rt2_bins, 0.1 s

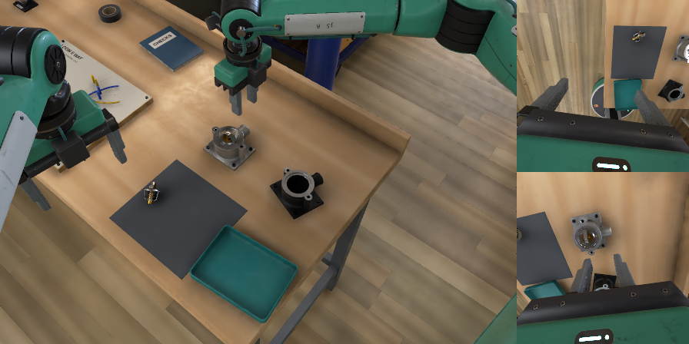R 716 -99 144, -1 1 -100, 14 -99 -1, 36. L 645 256 296, 0 0 -100, 0 -100 0, 110. Camera 212 307 823, 43 -38 -82, -66 -75 0

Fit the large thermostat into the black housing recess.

0 131 135 119 129 128 129 172 128 128 128 128 128 128 0
